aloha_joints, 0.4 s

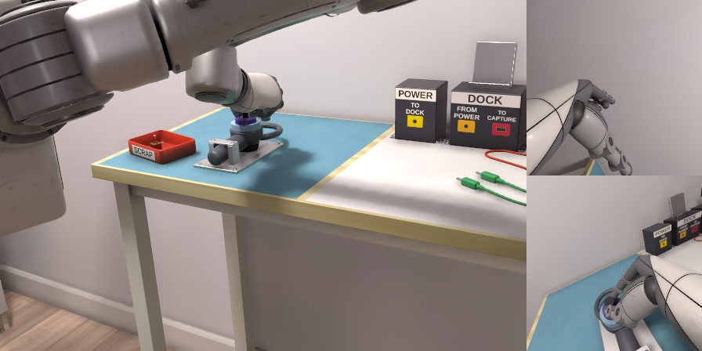R joints 95 43 -89 128 -154 68 -17, 542 70 885, 24 75 -61, 95 -30 0, 5, tips 16 35 134, 17 64 135, 7 49 68, -11 46 60. L joints -11 43 73 126 -100 69 -90, 386 531 1107, 84 -54 4, -54 -83 17, 104, tips 9 10 133, 25 -112 135, 6 -113 135, -11 -113 131. Torso joints 570. Base. Camera -121 -846 1185, 56 75 -36, 78 -62 -7
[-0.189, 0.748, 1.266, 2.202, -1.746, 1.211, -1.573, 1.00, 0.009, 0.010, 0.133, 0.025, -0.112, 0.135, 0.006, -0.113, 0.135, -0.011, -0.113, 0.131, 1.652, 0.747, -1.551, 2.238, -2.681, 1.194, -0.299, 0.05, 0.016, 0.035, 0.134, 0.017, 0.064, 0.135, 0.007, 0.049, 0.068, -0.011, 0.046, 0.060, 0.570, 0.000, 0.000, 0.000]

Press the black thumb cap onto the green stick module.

[-0.188, 0.749, 1.264, 2.201, -1.748, 1.210, -1.573, 1.00, 0.009, 0.010, 0.133, 0.025, -0.112, 0.135, 0.006, -0.113, 0.135, -0.011, -0.113, 0.131, 1.645, 0.739, -1.556, 2.227, -2.682, 1.190, -0.303, 0.07, 0.016, 0.034, 0.134, 0.017, 0.065, 0.135, 0.007, 0.049, 0.068, -0.011, 0.046, 0.060, 0.570, 0.000, 0.000, 0.000]
